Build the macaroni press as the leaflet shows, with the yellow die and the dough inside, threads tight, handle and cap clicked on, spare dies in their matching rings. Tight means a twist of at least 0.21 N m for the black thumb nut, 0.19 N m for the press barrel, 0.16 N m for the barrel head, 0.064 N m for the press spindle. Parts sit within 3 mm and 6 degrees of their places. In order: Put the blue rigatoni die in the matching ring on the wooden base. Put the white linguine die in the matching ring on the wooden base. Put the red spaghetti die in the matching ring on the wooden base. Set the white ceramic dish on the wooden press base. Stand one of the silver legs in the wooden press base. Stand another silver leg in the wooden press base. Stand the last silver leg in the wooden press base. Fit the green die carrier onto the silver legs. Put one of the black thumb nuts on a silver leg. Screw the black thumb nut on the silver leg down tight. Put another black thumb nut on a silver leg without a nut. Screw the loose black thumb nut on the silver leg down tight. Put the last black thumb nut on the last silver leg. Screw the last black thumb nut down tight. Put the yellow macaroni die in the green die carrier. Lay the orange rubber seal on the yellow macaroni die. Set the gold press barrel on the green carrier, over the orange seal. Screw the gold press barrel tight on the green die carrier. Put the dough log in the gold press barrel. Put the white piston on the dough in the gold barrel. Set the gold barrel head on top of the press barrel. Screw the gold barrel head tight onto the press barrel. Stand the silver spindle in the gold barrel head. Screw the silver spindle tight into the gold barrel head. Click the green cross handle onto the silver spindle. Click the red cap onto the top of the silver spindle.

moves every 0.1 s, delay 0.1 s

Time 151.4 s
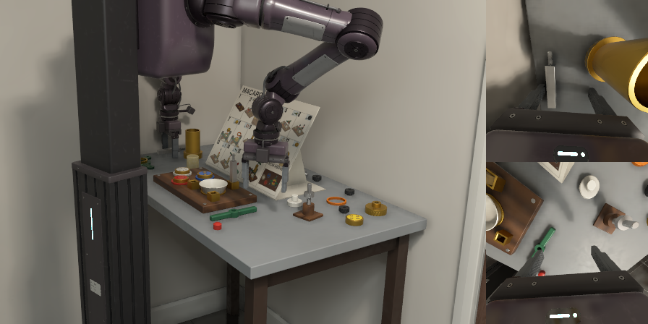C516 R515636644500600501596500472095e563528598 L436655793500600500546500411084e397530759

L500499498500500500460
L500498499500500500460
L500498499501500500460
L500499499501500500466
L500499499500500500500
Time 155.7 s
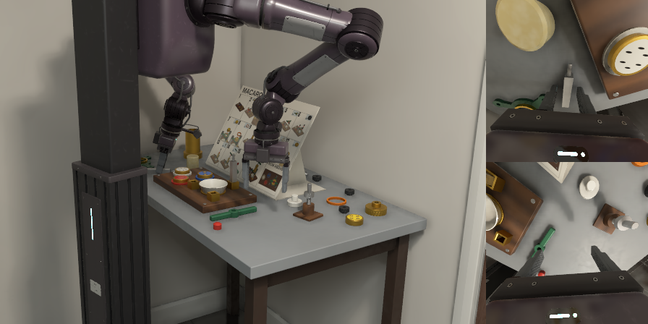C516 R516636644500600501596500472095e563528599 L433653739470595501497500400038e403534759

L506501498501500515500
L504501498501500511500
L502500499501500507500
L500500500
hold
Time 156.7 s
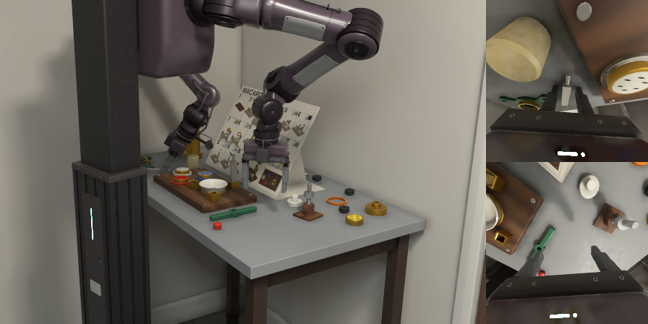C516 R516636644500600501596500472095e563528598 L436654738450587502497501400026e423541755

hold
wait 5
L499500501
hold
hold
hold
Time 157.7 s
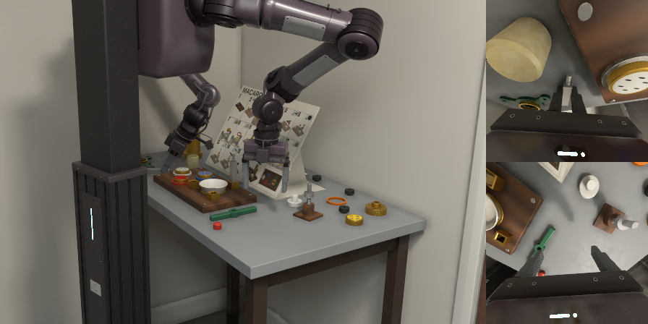C516 R516636644500600501596500472095e563528598 L436654739450587502497501400015e423541755

L499489499498501498500
L501478497496502496500e492482509
L505472490491504493500e487473512
L508471482487507489500e478473511
L510473477485508486500
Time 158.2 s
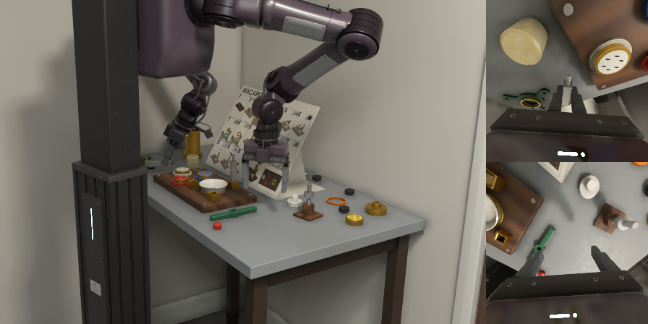C516 R516636644500600501596500472095e563528598 L438645736458591496491491401015e418534758

L512478476483509485500
L512481476483510484500e465492501
L513482477484510482500
L512483476485510481500
L513484476485510481500
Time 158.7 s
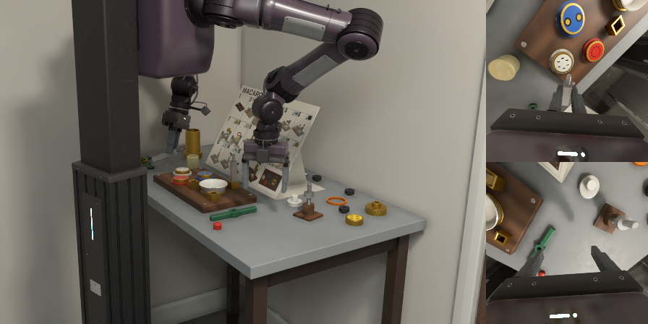C516 R515636644500600501596500472095e563528598 L444634723484595473467469411015e399526760

L513485475486510480500
L513485476486509479500
L513485475487509479500
L512486475488509478500
L513486475489508478500
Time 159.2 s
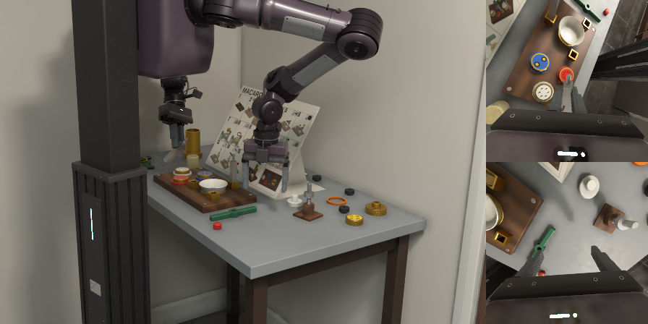C516 R515636644500600501596500472095e563528598 L452626710513585450439467428015e383524757

L513486473490508478500
L514487472490507477500
L514489471491506477500
L514493469492505479500e503508500
L514498469493505480500e510512502
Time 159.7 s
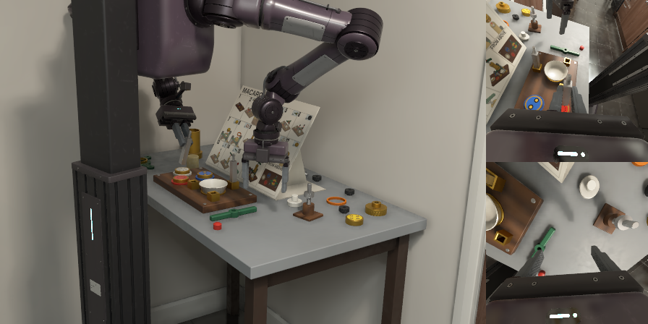C516 R515636644500600501596500472095e563528598 L460619695538564433419487442015e376526753

L510506477495503485500
L505513486497502490500
L502513493498501495500
L500508498
L499504500
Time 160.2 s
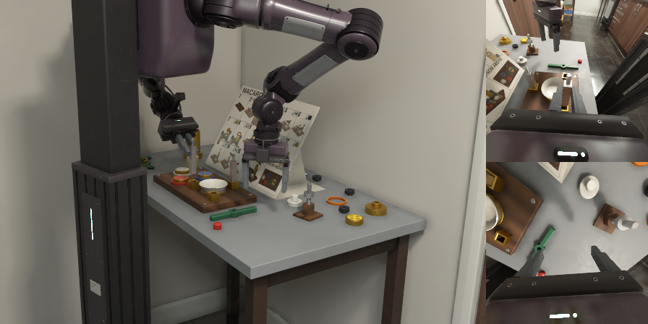C516 R516636644500600501596500472095e563528598 L464624687546550427415500447015e381532754

L499501499
hold
hold
hold
hold
L500499499
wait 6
L500506499500500499500
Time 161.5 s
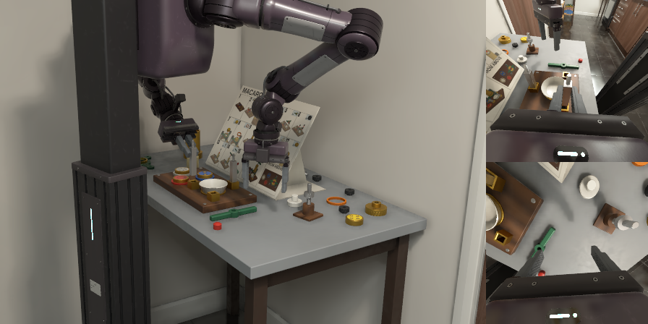C516 R515636644500600501596500472095e563528598 L464624687546550427415500447015e382533754

L501512499
L500511499
L500508500
L499506499
L499506500
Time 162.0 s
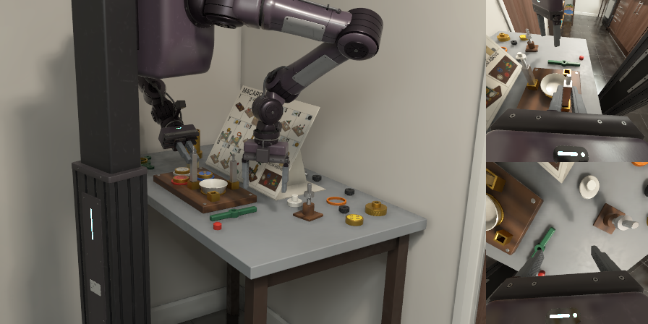C516 R516636644500600501596500472095e563528598 L465629687546549426415500447015e384536754

L499511500
L499516499
L499519499
L499519499
L499516499
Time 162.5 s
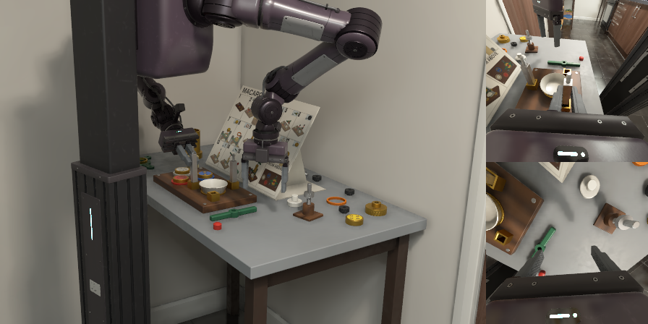C516 R515636644500600501596500472095e563528599 L465631687547546425415501447015e386538754

L498513500
hold
hold
L498505500
L498499500
L498493500
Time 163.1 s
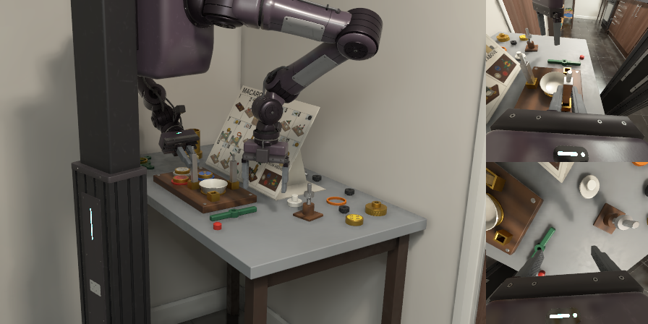C516 R516636644500600501596500472095e563528599 L465632687547548426415501447015e386539753

L499487500
L499485499
L499487498
R499500499 L500492499
hold
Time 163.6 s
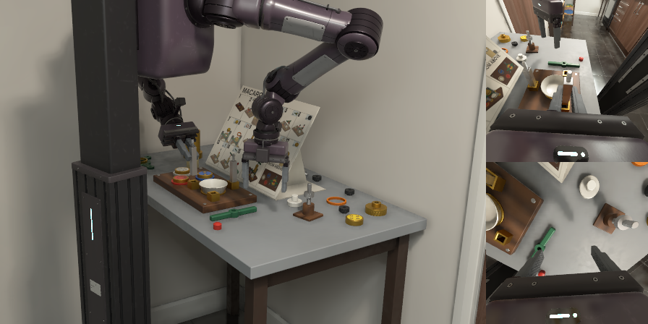C516 R515636644500600501596500472095e563528598 L465627686546550427415500447015e383535754

hold
hold
L499499499
hold
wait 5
L500504500e506500502
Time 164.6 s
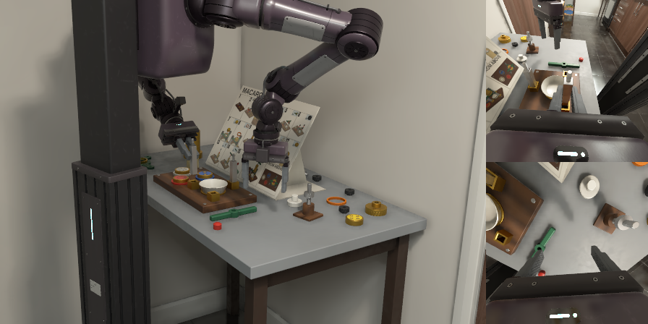C516 R515636644500600501596500472095e563528599 L465626687546550427415500447015e382535754

L500507500501500500500
L500507500
L499505499
L499504499
L499503499
